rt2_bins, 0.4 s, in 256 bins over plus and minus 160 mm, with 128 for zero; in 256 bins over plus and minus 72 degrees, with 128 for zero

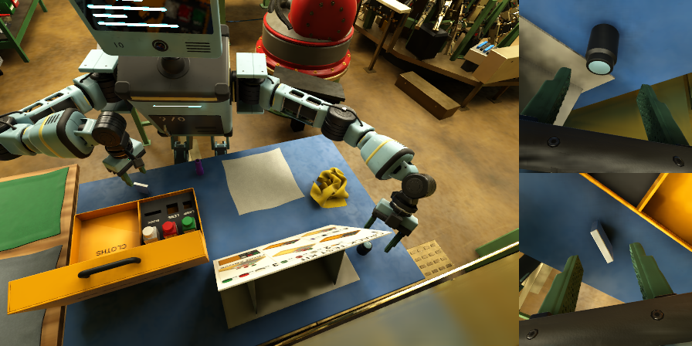R 361 -140 115, 1 1 -100, 87 -49 1, 50. L 595 618 84, 39 -35 -85, 67 74 0, 69. Base. Camera 880 196 812, -60 8 -80, 6 100 6

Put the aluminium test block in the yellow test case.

0 120 123 106 128 128 149 140 128 128 128 128 128 128 95 128 128 128
